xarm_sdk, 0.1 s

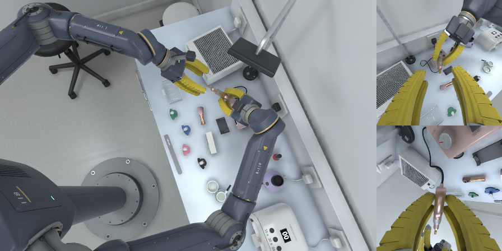R 687 -238 164, 24 70 -67, -92 -6 -39, 19. L 649 -147 249, 30 -71 -63, -87 -47 12, 57. Camera 337 -323 1103, 18 14 -97, 61 -79 0
right.set_servo_cartesian([686.8, -237.7, 164.1, -149.8, 39.2, -66.3])
right.set_gripper_position(149)
left.set_servo_cartesian([649.0, -147.5, 249.4, 168.8, -49.8, -52.9])
left.set_gripper_position(440)

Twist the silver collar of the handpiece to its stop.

right.set_servo_cartesian([686.7, -238.0, 164.3, -149.9, 39.2, -66.3])
right.set_gripper_position(97)
left.set_servo_cartesian([656.0, -165.1, 232.5, 168.8, -49.8, -52.8])
left.set_gripper_position(264)
